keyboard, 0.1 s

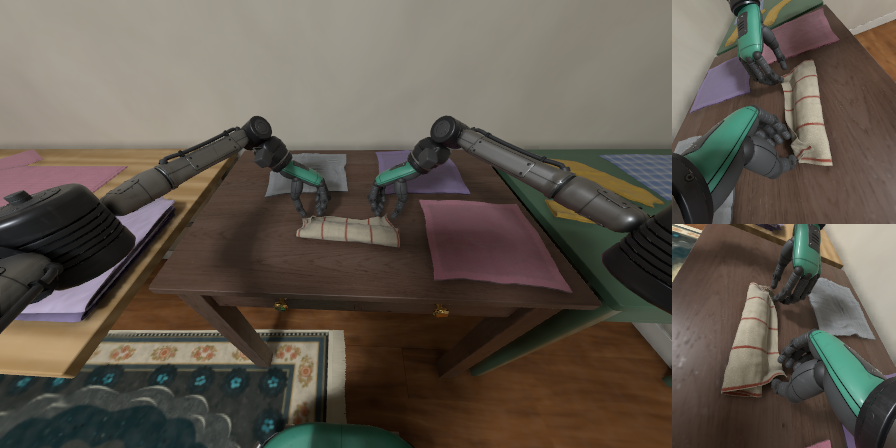R 115 390 423, -1 97 -23, -87 10 48, 26, tips 15 26 124, 21 67 125, 4 68 125, -12 68 121, -28 70 109. L -76 391 435, 0 97 -23, -97 -6 -22, 26, tips 15 -26 124, 21 -67 126, 4 -67 125, -13 -67 122, -28 -70 109. Base. Head 3 32. Camera 1197, -2 71 70, 100 3 0

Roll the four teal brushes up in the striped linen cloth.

R> d1 r2 w3 L> a1 r1 w3
